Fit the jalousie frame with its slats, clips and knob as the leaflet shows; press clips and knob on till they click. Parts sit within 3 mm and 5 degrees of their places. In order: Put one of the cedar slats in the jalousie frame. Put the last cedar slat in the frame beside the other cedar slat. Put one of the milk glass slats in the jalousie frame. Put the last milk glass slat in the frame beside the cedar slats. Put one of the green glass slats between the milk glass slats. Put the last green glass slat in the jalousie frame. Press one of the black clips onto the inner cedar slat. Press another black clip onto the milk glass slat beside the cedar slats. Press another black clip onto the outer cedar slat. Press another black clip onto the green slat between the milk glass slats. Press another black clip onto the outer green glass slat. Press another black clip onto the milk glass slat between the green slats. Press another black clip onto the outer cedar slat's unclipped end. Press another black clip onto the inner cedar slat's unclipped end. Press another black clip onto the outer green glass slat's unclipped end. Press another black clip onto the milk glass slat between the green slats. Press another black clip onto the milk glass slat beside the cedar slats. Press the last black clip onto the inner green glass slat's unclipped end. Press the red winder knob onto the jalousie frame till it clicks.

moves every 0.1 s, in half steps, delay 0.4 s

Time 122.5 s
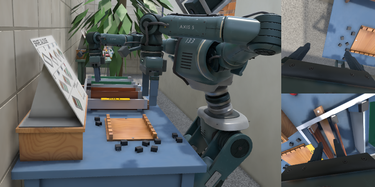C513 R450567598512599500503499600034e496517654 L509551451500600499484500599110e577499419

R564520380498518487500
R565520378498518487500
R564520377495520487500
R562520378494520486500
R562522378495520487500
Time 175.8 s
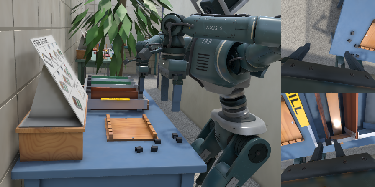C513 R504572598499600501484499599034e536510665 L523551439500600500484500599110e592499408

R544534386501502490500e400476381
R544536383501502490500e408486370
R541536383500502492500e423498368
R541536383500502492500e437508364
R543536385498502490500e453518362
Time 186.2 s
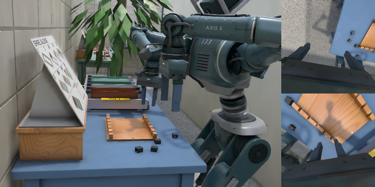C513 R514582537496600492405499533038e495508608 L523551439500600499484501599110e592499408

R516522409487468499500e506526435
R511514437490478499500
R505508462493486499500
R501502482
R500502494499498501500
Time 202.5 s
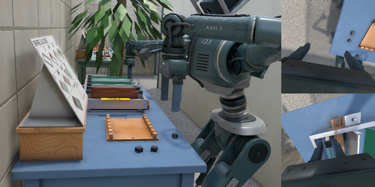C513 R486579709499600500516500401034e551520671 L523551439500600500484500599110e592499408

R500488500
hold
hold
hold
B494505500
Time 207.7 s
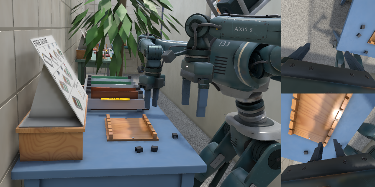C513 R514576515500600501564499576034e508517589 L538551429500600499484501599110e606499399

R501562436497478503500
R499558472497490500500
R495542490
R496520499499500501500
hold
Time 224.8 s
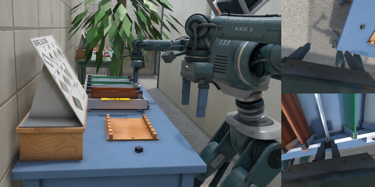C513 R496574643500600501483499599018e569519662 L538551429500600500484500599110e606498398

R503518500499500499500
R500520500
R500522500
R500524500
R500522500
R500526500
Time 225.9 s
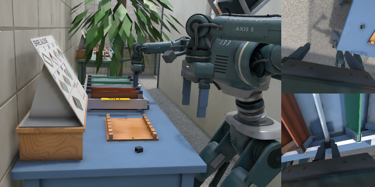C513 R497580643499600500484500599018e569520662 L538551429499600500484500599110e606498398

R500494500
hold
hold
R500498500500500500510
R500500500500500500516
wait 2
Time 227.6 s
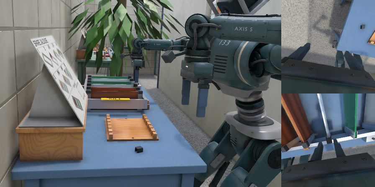C513 R497569640500600501478499598034e569519662 L538551429500600500484500599110e606498398

R509520384504426496500
R509524384504428496500
R509522384503428497500
R509520384503428497500
R508522385503428497500e417500443
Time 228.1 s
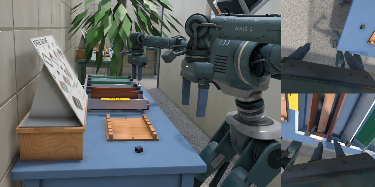C513 R499566615503600504431499572034e558519659 L538551429500600499484500599110e606498398

R506522384504428498500
R506520384506428500500
R506522384506426500500
R505522385503426500500
R506522384501428501500
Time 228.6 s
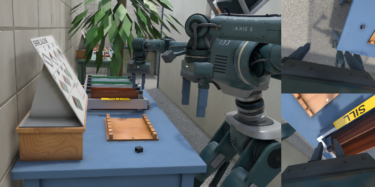C513 R501572584501599510401500512034e537520647 L538551429500600499484501599110e606498398

R505520382503428503500
R505520382503428503500
R505520382502428504500
R506522381502428504500
R504522379502426504500e482498392
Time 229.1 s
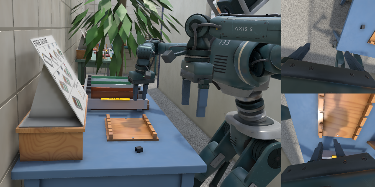C513 R502578553492599513415500447034e517523623 L538551429500600499484501599110e606498398

R504520379500426506500
R504518379497428506500
R506522378499428504500
R504522377497428506500
R505520382497430506500
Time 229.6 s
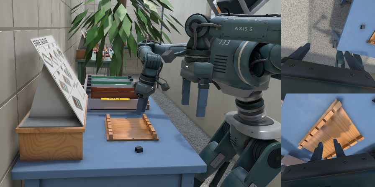C513 R504583520482598508468502405034e509524594 L538551429500600499484501599110e606498398

R504516398496438504500
R505514415497448503500
R503510440497464503500
R500506465496478502500
R498502485497490500500
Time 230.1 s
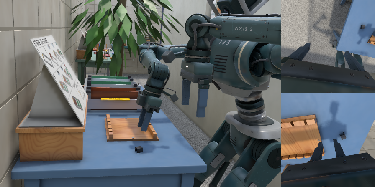C513 R506589488477597494533502406034e511526568 L538551429500600499484500599110e606498398

R498500496
hold
hold
R494512497
R490526493
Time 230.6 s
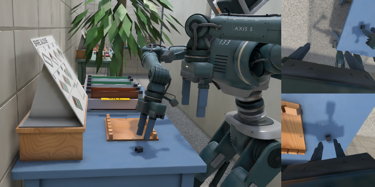C513 R506591477478597486555501417034e514527558 L538551429500600500484500599110e606498398

R487542491
R488548489499500501500
R491544492
R493530496499500501466
R496514499
R499504499
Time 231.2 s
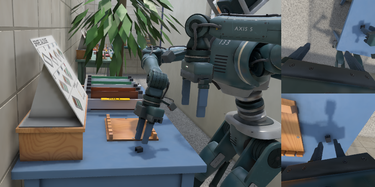C513 R504596475478597486555501416034e515530557 L538551429500600500484500599110e606498398

hold
hold
hold
hold
hold
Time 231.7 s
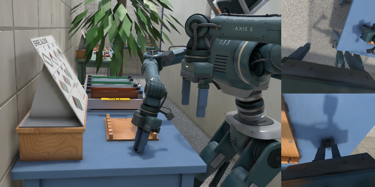C513 R503603474477596486555501416018e516534555 L538551429500600500484500599110e606498398

R503488503500502500500
R505476513500504500500
R502466537500516500500
R497464565501532499500
R493464597501550499500
R491468619501562499500e476486589
R490468632500570500500
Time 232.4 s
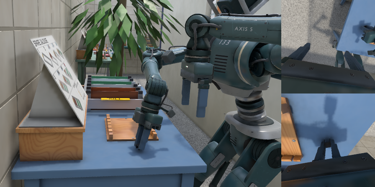C513 R503598478476596487550501414018e514531559 L538551429500600500484500599110e606498398

R491468638501572501500
R489466639503574500500
R491468638501574499500
R491468638501574499500
R492468639501574499500
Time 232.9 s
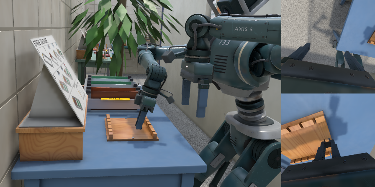C513 R501589509472596500497499400018e509526582 L538551429500600500484500599110e606498398

R494468638501572499500
R494466638503572500500
R494466638503574500500
R494468638501574499500
R493468635501574499500
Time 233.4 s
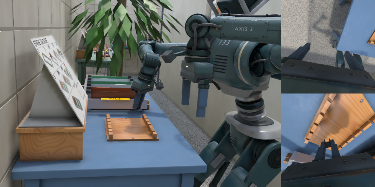C513 R499581541478596515441499420018e511523605 L538551429500600500484500599110e606498398

R493466635501572499500
R495466633500572500500
R495468633500572500500
R493468632501572501500
R493466632503572500500
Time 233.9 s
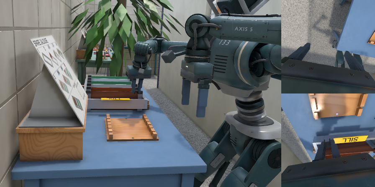C513 R498571581494596526402499480018e527519637 L538551429500600500484500599110e606498398

R495466630501572499500
R494468628500572500500
R492468628501572501500
R492468628501570501500
R490468629501570501500e524486509
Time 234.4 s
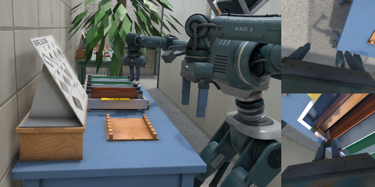C513 R496563613510597524408499540018e543518651 L538551429500600500484500599110e606498398

R492476625500570500500e513478504
R492508612501562499500e506488500
R491546590503550500500e499502499
R493574556503530500500
R497582524501512501500
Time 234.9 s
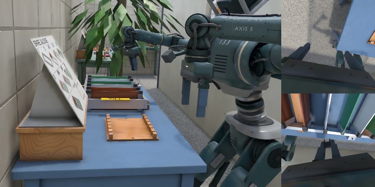C513 R495554651523597510459500591018e555515657 L538551429500600500484500599110e606498398

R497568506
R499542499501500501500
R499520499
hold
hold
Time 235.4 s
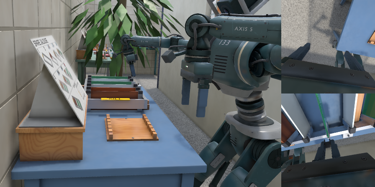C513 R494571665526597505484500599018e555517657 L538551429500600500484500599110e606498398

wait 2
R501508501
R504516504
R504520504
R501520501499500501500
R500522500
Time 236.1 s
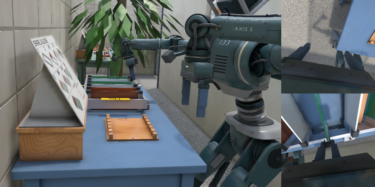C513 R494573664525597505484499599018e555518657 L538551429500600500484500599110e606498398

R500524500
R500522500
R500526500
R500526500
hold
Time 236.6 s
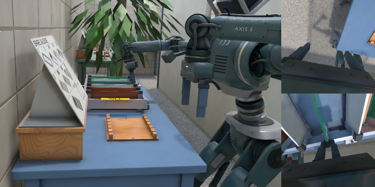C513 R494579665525597505484500599018e555519658 L538551429500600500484500599110e606498398

hold
R500514500
R500502500
R500498500
R500496500
hold
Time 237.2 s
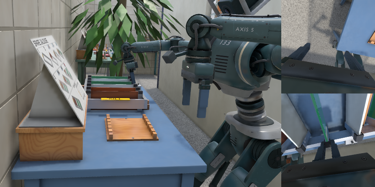C513 R494579665525597505484499599018e555519657 L538551429500600500484500599110e606498398

R499494499
hold
hold
R500498500500500500510
R500500500500500500516
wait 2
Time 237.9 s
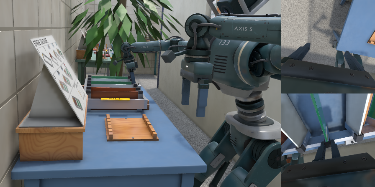C513 R494579665525597505484500599018e555519658 L538551429500600499484500599110e606498398

hold
R501498499
R501490499
R500478500
R500462500
R500454500
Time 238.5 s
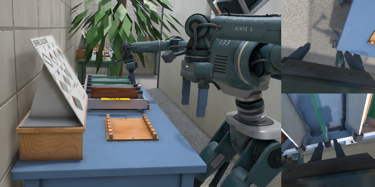C513 R494579665525597505484500599034e555519658 L538551429500600500484500599110e606498398

R499462501
R499476501
R500488500
hold
hold
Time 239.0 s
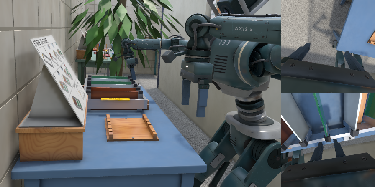C513 R494571665525597505484500599034e556518658 L538551429500600500484500599110e606498398

R500500500
B500500501
B501498509
B504494523
B506490539
B508488553
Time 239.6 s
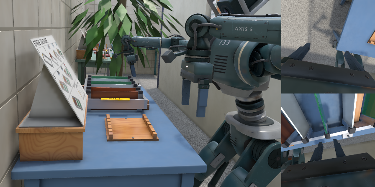C513 R494568665525597505484500599034e555517658 L538551429500600500484500599110e606498398

B509486563
B511484569
B511484570
B510485567
B508486560
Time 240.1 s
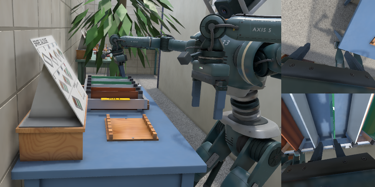C513 R471568650524597508469500595034e532517653 L550551424500600500469500595110e623498404

B507489549
B505492534
B503496518
hold
hold
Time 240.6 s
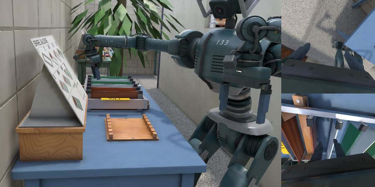C513 R442568624522597513449500586034e504517641 L569551421500600500449500586110e642499416

hold
hold
R500498500
R500486500500502500500
R497476497500508500514
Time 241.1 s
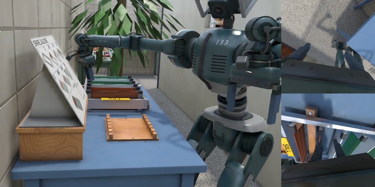C513 R437568617521597514445500583034e496517636 L573551420500600499445500583110e648498420

R489480485500528500500
R483490474501552499500
R477504468501568496500
R477514466500572497500
R476520464500574497500
R474520466500574497500
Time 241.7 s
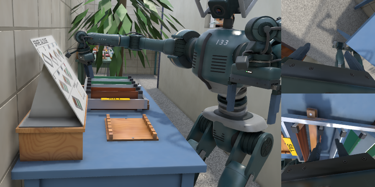C513 R436565616522597512453500588048e494517634 L573551420500600499445500583110e648498420

R473520464500574497500
R473520464500574500500
R473520464500574500500
R472520466499574499500
R470520465497574497500
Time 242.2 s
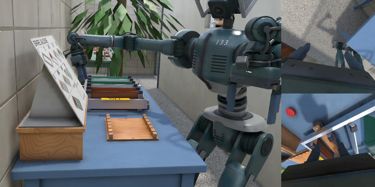C513 R429569606528596493523500597048e487518624 L573551420500600499445500583110e648498420

R470520467499574499500
R470520467497574500500e503500506 Le500500500
R470518467497574500500
R469518469497574500500
R469520469497572500500
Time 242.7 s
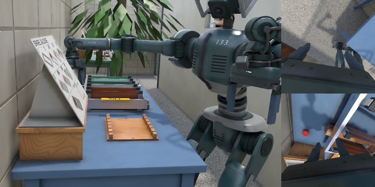C513 R422574598520595477576500565048e485520622 L573551420500600499445500583110e648498420

R469520469497572500500
R469520472497572500500
R472530474497570500500
R476538478497558500500
R485538487497536500500
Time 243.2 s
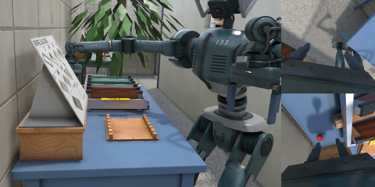C513 R413579588498595468600501496048e487521624 L573551420500600499445500583110e648498420

R494532495500516500500
R499518499
hold
hold
R500500500
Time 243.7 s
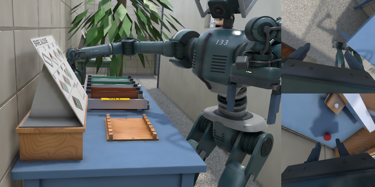C513 R407588583483594470586500449048e486524623 L573551420500600500445500583110e648498420

R500502500
R496512496
R491524492499498501500
R488540486
R488550484
R491544486
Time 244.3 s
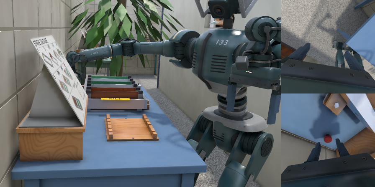C513 R407590582482594471586500449048e486524623 L573551420500600499445500583110e648498420

R494530492500500500460
R498514496500500500460
R499504499500500500460
R500500500500500500463
hold
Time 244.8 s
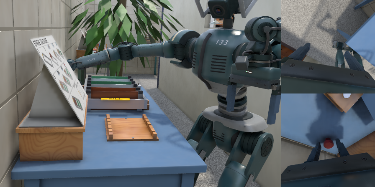C513 R404601579482594470586500450046e483529616 L573551420500600499445500583110e648498420

hold
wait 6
R502486504
R505470507
R506442508
R505418507
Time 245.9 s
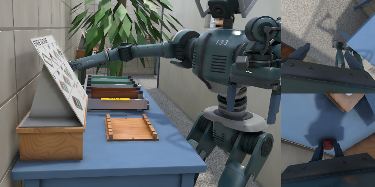C513 R404601579482594470586500450030e483529616 L573551420500600499445500583110e648498420

R504398504
R513394501
R544404502
R579424505
R612458508
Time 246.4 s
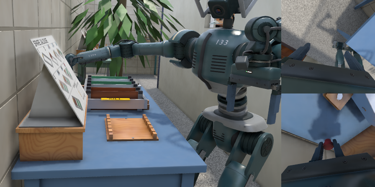C513 R405587580482594470586500450030e485523622 L573551420500600499445500583110e648498420

R632486507
R638500506
R639502505500496497500
R639502502500484497500e583508554
R634502498500468497500e577514543 Le499504499
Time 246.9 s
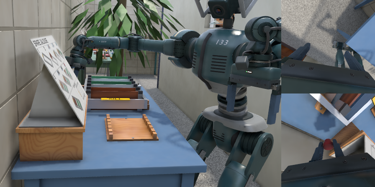C513 R420568581481594470586501449030e495519636 L573551420500600500445500583110e648498420

R613502492500448497500
R586502486500434497500
R557504485500426497500
R536500484499424499500
R520500483499426499500
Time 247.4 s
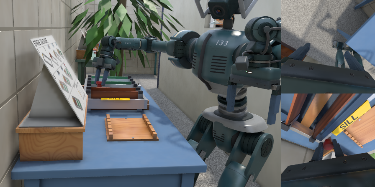C513 R456568583485594469591502459030e518521653 L573551420500600500445500583110e648499420

R512500484500426500500
R505500483500426500500
R501500484500426500500
R498502487500428500500
R498502487499428501500
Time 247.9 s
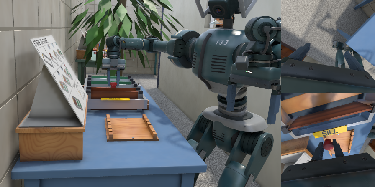C513 R471568578510594467595500530030e515520651 L573551420500600499445500583110e648499420

R498500487499428501500
R497498489500426503500
R494500489501426501500e456490460 Le500500500
R494502489501426501500
R494500489500426500500
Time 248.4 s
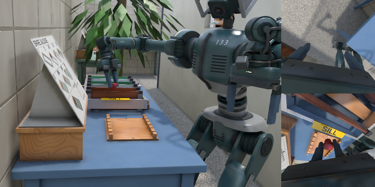C513 R471568574529594480555501583030e502519642 L573551420500600499445500583110e648499420

R495500490500432500500
R495500493500458500500
R499500499500484500500
hold
R500500500
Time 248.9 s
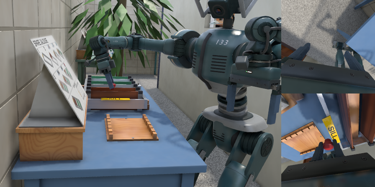C513 R470568572534594501496500600030e493517633 L573551420500600499445500583110e648499420

R499500499500496500500
R497500494500470500500
R492500490499442501500
R492500488500430500500
R490500488500426500500e480488468
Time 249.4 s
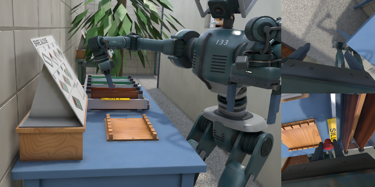C513 R470568571533594508477500597030e491517630 L573551420500600499445500583110e648499420

R490500488500426500500e482490470
R488500486499428501500e486496477
R488500486500428500500e488498478
R488500486500426500500e491496483
R488500484499426501500e492498485
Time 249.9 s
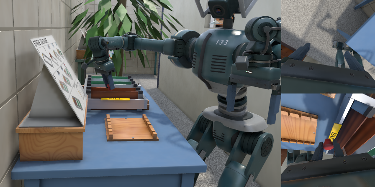C513 R467568568524594524429500570030e486516622 L573551420500600499445500583110e648499420

R486500482499426501500e494496486
R486500482500426500500e497496494
R488500484500426500500e498496493
R488500481500426500500
R488500481500428500500
